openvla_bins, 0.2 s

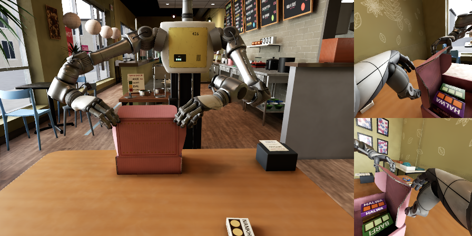R -234 18 787, 62 75 24, 54 -19 -82, 63, tips 12 11 134, 25 90 136, 7 91 135, -11 91 131. L 26 16 791, -62 76 21, 51 19 84, 63, tips 12 -11 134, 25 -90 136, 7 -91 135, -11 -91 131. Base. Camera 1193, 0 -96 -28

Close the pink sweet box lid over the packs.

145 130 132 128 130 127 155 128 128 128 128 128 128 128 128 128 128 128 128 113 130 131 128 128 128 155 128 128 128 128 128 128 128 128 128 128 128 128 128 128 128
